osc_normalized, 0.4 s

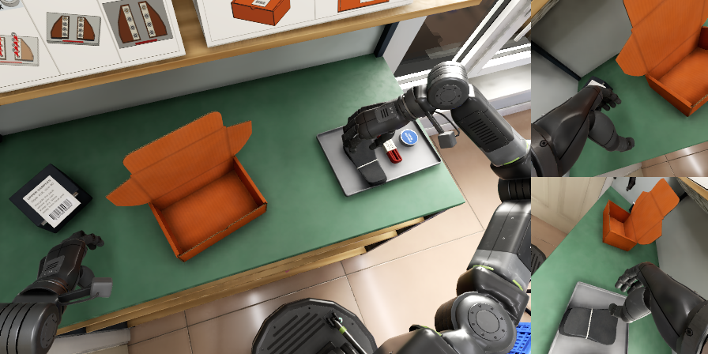R 445 -360 980, 0 -1 -100, 52 86 -1, 33, tips 15 23 125, 21 71 126, 4 71 125, -13 71 121, -27 73 109. L 567 259 991, -4 -11 -99, -96 28 1, 73, tips 15 -3 124, 21 -91 126, 4 -91 125, -12 -91 122, -28 -93 108. Base. Camera 308 65 1652, 29 -26 -92, -61 -79 3

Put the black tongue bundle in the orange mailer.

[-0.022, -0.098, -0.082, 0.000, 0.000, 0.098, -0.30, 0.000, -0.109, -0.002, 0.000, 0.105, 0.000, 0.000, 0.106, 0.001, 0.000, 0.093, 0.000, 0.000, 0.108, 0.000, 0.000, -0.002, 0.001, 0.000, 0.000, 0.000, -0.52, 0.000, 0.000, 0.000, 0.000, 0.000, 0.000, 0.000, 0.000, 0.000, 0.000, 0.000, 0.000, 0.000, 0.000, 0.000, 0.000, 0.000, 0.000]
